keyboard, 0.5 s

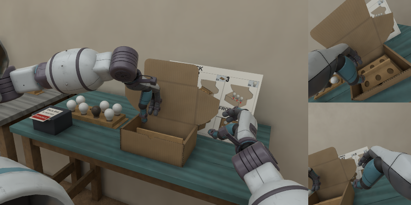R 230 389 781, -39 41 82, 69 -46 56, 60, tips 21 18 153, 30 98 155, 6 98 154. L -5 418 902, 3 100 6, -44 7 -89, 43, tips 21 -26 153, 34 -89 155, 9 -89 154. Base. Camera 561, 1 38 92, 100 -3 0

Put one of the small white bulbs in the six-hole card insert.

R> x1 L> a105 r1 w60 i7 e14 l3 x1
